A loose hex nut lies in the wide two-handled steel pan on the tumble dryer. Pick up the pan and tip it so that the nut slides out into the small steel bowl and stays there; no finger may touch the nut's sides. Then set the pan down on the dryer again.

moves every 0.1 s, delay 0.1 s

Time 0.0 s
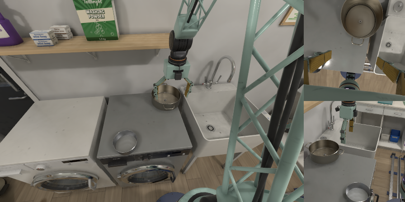C544 R531628394500600500599500511176e541454318

hold
B500498501
B500493504
B500486509
B500479514
B500472519
B499465524
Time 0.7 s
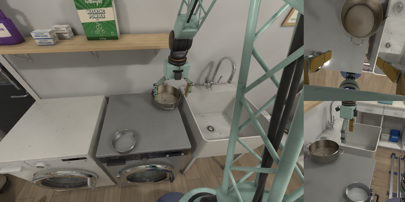C544 R531628394500600500599500511176e542454318

B498458528
B498452531
B497447535
B494442538
B492437541
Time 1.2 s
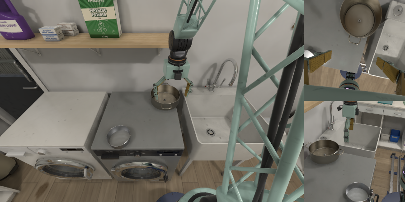C544 R531628394501600500599499511176e543454317

B490433544
B488430546
B485428548
B481426548
B478426549
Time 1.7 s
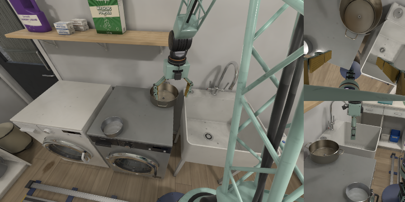C544 R531628394501600500599499511176e543454317

B477426549
B475428549
B472431548
B470434547
B469438545
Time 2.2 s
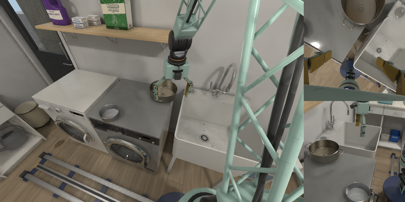C544 R531628394501600500599499511176e541454318

B469442543
B470447540
B471451537
B472457534
B474463530
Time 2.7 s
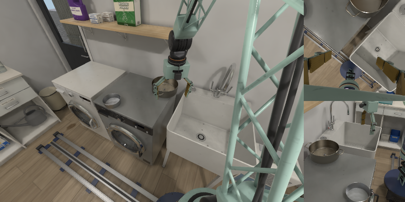C544 R531628394501600500599499511176e542454316

B477469526
B481474522
B485480517
B489486512
B493492508
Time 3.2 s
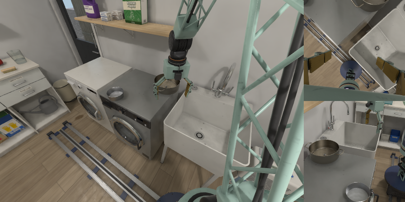C544 R531628394500600500599500511176e541454317

hold
hold
hold
hold
R500500501500500500460
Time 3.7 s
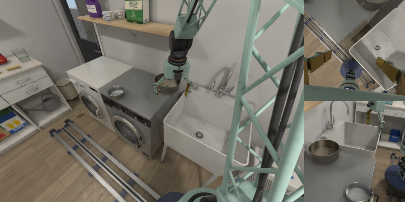C544 R531628394500600500599500511176e541454318

R503502508501502498460
R507504517503504496460
R511507532505506493460
R515509542507509491460
R517511549509511490460
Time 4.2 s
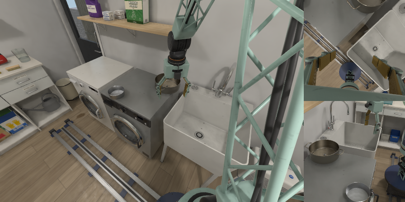C544 R534630403506600504600493504136e539457325

R519511550510511490460
R519511550512511491460
R518512550513511492470
R518512548514511493500
R517512548514511494500
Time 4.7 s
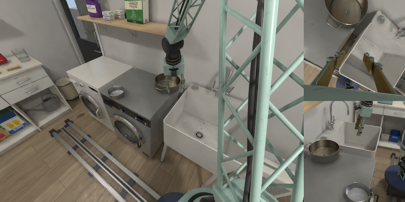C544 R543636428522596516597481482070e537466339

R517512546515510495500
R517511545515510496500
R516511544515510498500
R516512544515510499500
R515512543515509501500
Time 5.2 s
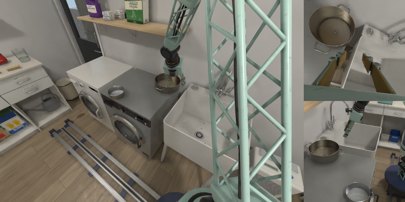C544 R552642451531590531590483460070e536476352

R514512541515508502500
R514512539514508503500
R513512537513507503500
R511509529511506503500
R507506520508504503500
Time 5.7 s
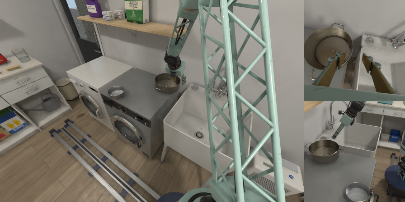C544 R559649471532584544583497445070e539485363

R503502510
R502500504503500500500
hold
hold
R501511503
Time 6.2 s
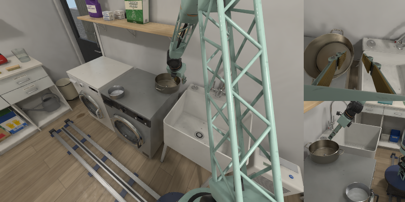C544 R560650475532582548582502442070e540486364

R503522505
R505534509
R505537509
R504535509
R504531507
